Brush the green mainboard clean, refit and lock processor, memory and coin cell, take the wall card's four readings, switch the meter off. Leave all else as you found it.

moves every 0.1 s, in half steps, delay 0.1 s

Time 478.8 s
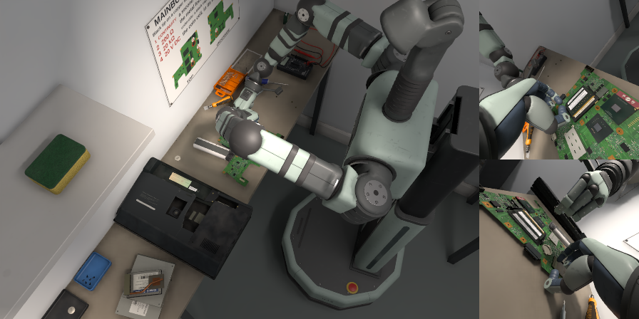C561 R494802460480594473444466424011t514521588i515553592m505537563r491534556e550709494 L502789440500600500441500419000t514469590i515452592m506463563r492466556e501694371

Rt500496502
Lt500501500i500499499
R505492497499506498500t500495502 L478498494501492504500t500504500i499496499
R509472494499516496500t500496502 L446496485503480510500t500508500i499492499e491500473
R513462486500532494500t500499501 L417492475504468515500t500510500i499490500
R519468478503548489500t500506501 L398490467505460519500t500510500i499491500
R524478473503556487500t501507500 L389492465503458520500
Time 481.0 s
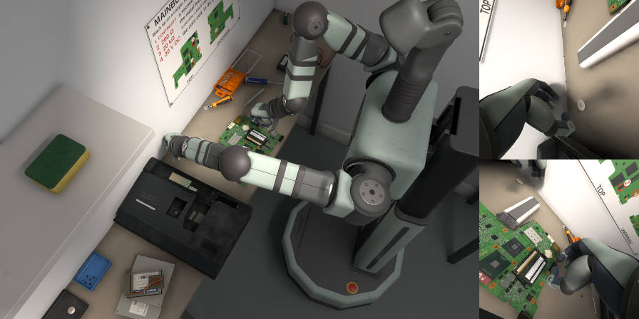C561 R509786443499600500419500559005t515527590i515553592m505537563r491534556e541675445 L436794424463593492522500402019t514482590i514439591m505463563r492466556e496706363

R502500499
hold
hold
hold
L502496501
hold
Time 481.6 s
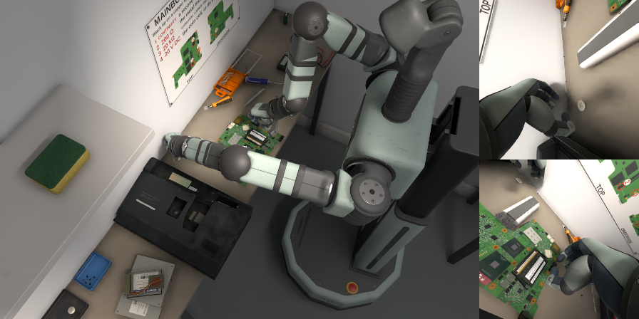C561 R509786443500600500420500559005t515527590i515553592m505537563r491534556e541675444 L436795424463593492522500402019t514482590i514439591m505463563r492466556e496706363

L504496501
hold
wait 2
Rt500499502i499501502
Rt500493508i498509509
Rt500481514i497523514
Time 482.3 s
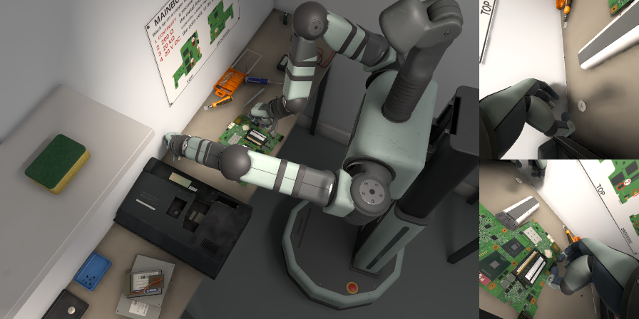C561 R509786443500600500420500559006t515526591i515553592m505537563r491534556e541675444 L436794425463593492522500402019t514482590i514439591m505463563r492466556e496705363

Rt500472512i497531509
Rt498471505i500526502
Rt499483500
Rt498491498
Rt499496499
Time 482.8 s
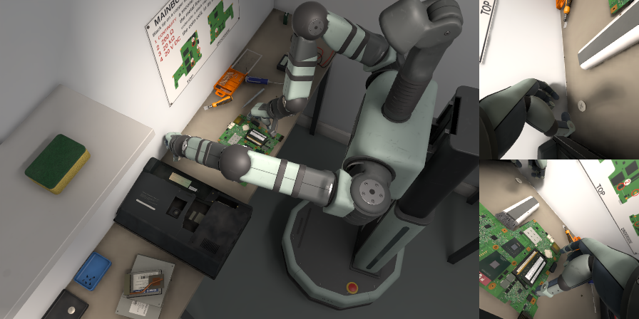C561 R509786443500600500420500559055t513494604i512587604m505537563r491534556e541675445 L436794425463593492522500402019t514482590i514439591m505463563r492466556e496705363

hold
Rt500499500i502503499
Rt500496499i502504499
Rt500495499i503504499
Ri503503499
Ri503503499
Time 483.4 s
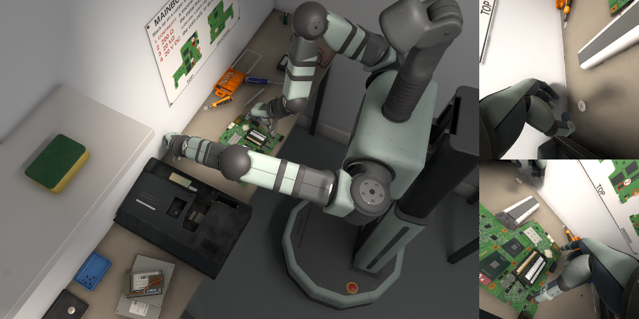C561 R509786443500600500420500559064t513488603i515593602m505537563r491534556e541675444 L436794425463593492522500402019t514482590i514439591m505463563r492466556e496705363

Rt500501500i503502499
Ri502502499
Rt500502501i501502499
Rt500502501i500501500
hold
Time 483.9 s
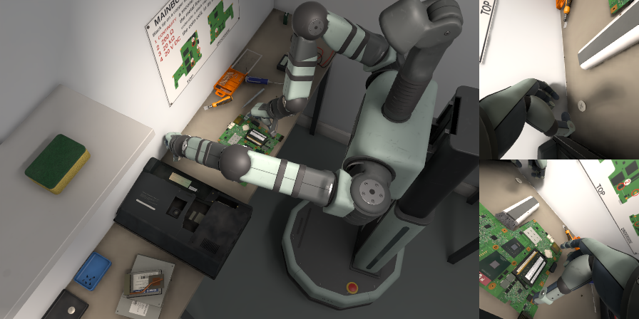C561 R509786443500600500420500559066t513487602i519595602m505537563r491534556e541675444 L436794425463593492522500402019t514482590i514439591m505463563r492466556e496705363

Rt500499500i500501500
Rt500499500
Rt500499500i500501500
R502502499t500498499
R500518500
R500536500500498500500e476542519
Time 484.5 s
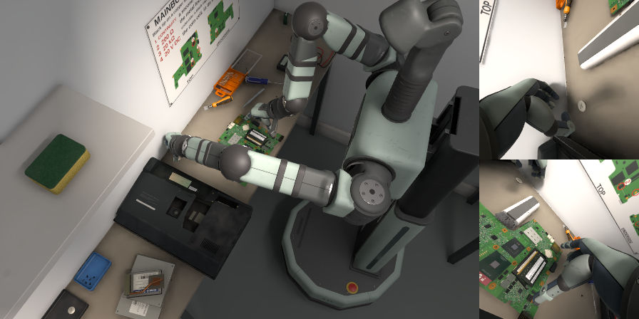C561 R509787443500600500420500559067t512486602i518596601m505537563r491534556e541675444 L436794425463593492522500402019t514482590i514439591m505463563r492466556e496705363

R500546500i500502499e470558529
R498546501i500502499
R500536500
R502524499
R504512499
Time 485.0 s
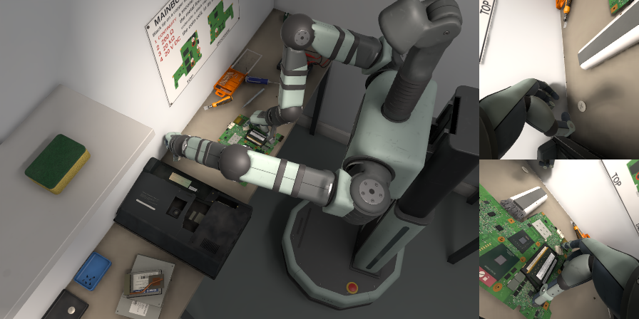C561 R508798443500600500419500559068t512485601i518596601m505537563r491534556e535687447 L436794425463593492522500402019t514482590i514439591m505463563r492466556e496705363

R502504499
hold
hold
Rt500507503i494492503
Rt500510503i494488504
Rt500510503i495486504
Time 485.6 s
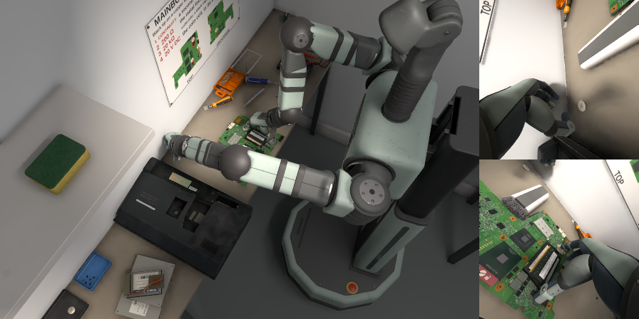C561 R508799443500600500419500559064t512488603i515592603m505537563r491534556e534688447 L436794425463593492522500402019t514482590i514439591m505463563r492466556e496705363

Rt500506501i499489501
Rt500501500i500498500
Rt501520503i501480502m500500499r500500498
Rt502544500i503458498m500500497
Rt503560490i505442486r500500497
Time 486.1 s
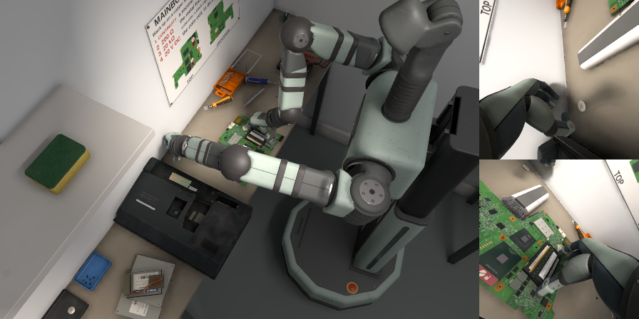C561 R508799443500600500419500559048t513497605i513580606m505537562r491534555e534688447 L436794425463593492522500402019t514482590i514439591m505463563r492466556e496705363

Rt504558488i505444485m500500497
Rt505551486i505452481m500500497r500500498
Rt501473500i498523501m500500503r500500502
Rt502471501i497533504
Rt501470500i497534503m500499503r500500503
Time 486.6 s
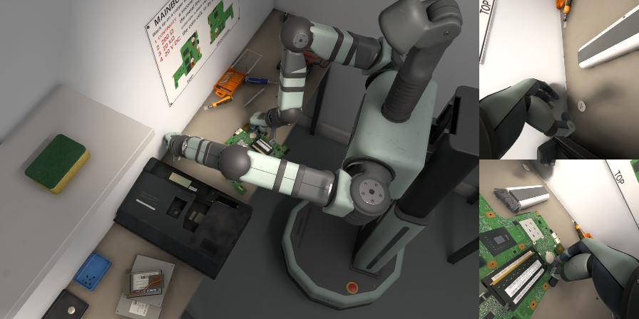C561 R508799443500600500419500559005t512525606i514549604m505536560r492534553e534688447 L436794425463593492522500402019t514482590i514439591m505463563r492466556e496706363

Rt500483498i499525499m500500501
Rt500504499i499508500
R497500505500500500500t500510500i499503500
Rt500507500i498506500
Rt500498499i499512499
